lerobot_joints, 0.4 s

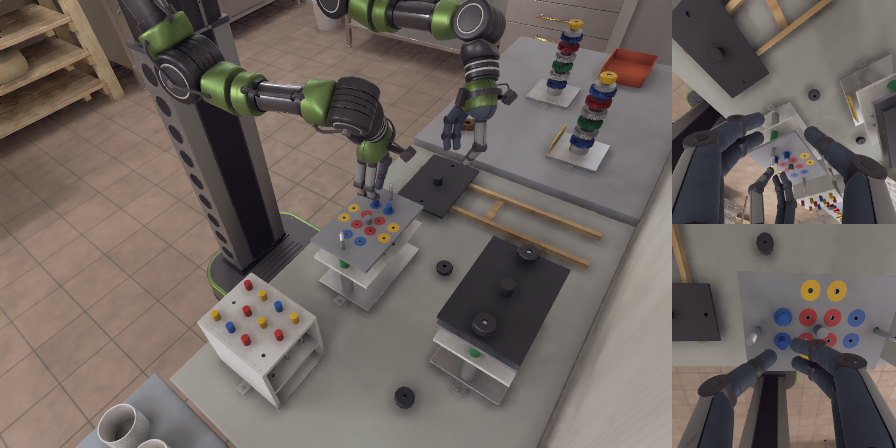R joints -12 17 78 37 -91 96, 559 -59 206, 1 -4 -100, 13 -99 4, 15, tips 0 -17 145, 12 15 146, -12 15 147. L joints -5 27 69 32 -65 148, 667 85 254, -9 -20 -98, 81 -58 4, 43, tips 0 31 145, 12 -29 147, -12 -29 146. Torso joints 825. Base. Camera 952 -577 800, -49 48 -73, 77 64 -9
{"right_j1.pos": -11.8, "right_j2.pos": 17.4, "right_j3.pos": 77.7, "right_j4.pos": 37.4, "right_j5.pos": -91.2, "right_j6.pos": 96.3, "right_grip.pos": 12, "right_thumb_x.pos": 0.0, "right_thumb_y.pos": -16.6, "right_thumb_z.pos": 145.2, "right_index_x.pos": 11.5, "right_index_y.pos": 15.2, "right_index_z.pos": 146.3, "right_middle_x.pos": -11.5, "right_middle_y.pos": 15.0, "right_middle_z.pos": 146.7, "left_j1.pos": -5.2, "left_j2.pos": 26.9, "left_j3.pos": 69.5, "left_j4.pos": 32.1, "left_j5.pos": -65.3, "left_j6.pos": 148.3, "left_grip.pos": 34, "left_thumb_x.pos": 0.0, "left_thumb_y.pos": 31.0, "left_thumb_z.pos": 145.1, "left_index_x.pos": 11.5, "left_index_y.pos": -29.4, "left_index_z.pos": 146.5, "left_middle_x.pos": -11.5, "left_middle_y.pos": -29.1, "left_middle_z.pos": 146.1, "t1.pos": 824.8, "forward.pos": 0.0, "left.pos": 0.0, "turn_left.pos": 0.0}

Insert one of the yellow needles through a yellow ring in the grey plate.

{"right_j1.pos": -1.7, "right_j2.pos": 11.6, "right_j3.pos": 88.8, "right_j4.pos": 38.0, "right_j5.pos": -94.5, "right_j6.pos": 99.9, "right_grip.pos": 13, "right_thumb_x.pos": 0.0, "right_thumb_y.pos": -17.2, "right_thumb_z.pos": 145.2, "right_index_x.pos": 11.5, "right_index_y.pos": 16.0, "right_index_z.pos": 146.2, "right_middle_x.pos": -11.5, "right_middle_y.pos": 15.8, "right_middle_z.pos": 146.7, "left_j1.pos": -5.3, "left_j2.pos": 26.9, "left_j3.pos": 69.5, "left_j4.pos": 32.1, "left_j5.pos": -65.3, "left_j6.pos": 148.2, "left_grip.pos": 35, "left_thumb_x.pos": 0.0, "left_thumb_y.pos": 31.2, "left_thumb_z.pos": 145.1, "left_index_x.pos": 11.5, "left_index_y.pos": -29.8, "left_index_z.pos": 146.6, "left_middle_x.pos": -11.5, "left_middle_y.pos": -28.6, "left_middle_z.pos": 146.2, "t1.pos": 824.8, "forward.pos": 0.1, "left.pos": 0.0, "turn_left.pos": 0.0}
